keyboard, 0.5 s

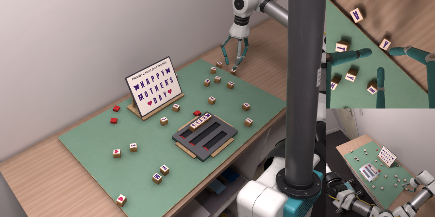R 323 712 1115, 1 100 1, 85 0 -52, 39, tips 0 -26 199, 23 13 200, -22 13 200. Base. Camera 780, 0 66 75, 100 0 0

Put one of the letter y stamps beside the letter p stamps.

> d1 f1 w1 x1 B 0 -2 0.0
